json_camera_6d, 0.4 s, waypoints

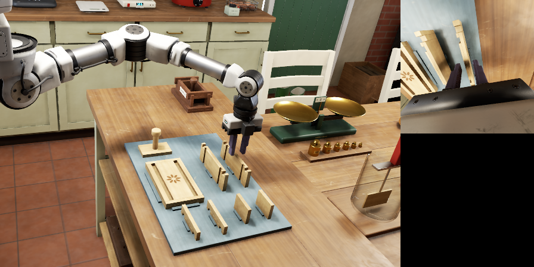R 114 51 1252, -11 86 50, 92 -11 38, 28. Base. Camera 748, 12 -86 -50
{"arm": {"position": [0.114, 0.051, 1.252], "rotation": [-0.382, -0.504, 0.775, 0.918, -0.106, 0.383], "gripper": 0.028}, "base": [0.000, 0.000, 0.000]}

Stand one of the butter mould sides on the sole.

{"arm": {"position": [0.111, 0.077, 1.267], "rotation": [-0.377, -0.505, 0.777, 0.919, -0.102, 0.380], "gripper": 0.000}, "base": [0.000, 0.000, 0.000]}
